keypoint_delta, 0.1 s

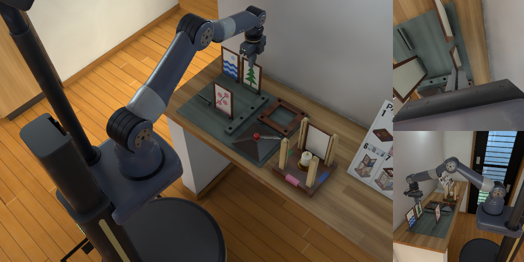R 107 1140 1255, -4 100 -3, 69 5 72, 3. Base. Camera 1298, -8 78 63, 99 11 0

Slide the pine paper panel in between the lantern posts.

R501480500503500503497500496 B500500500
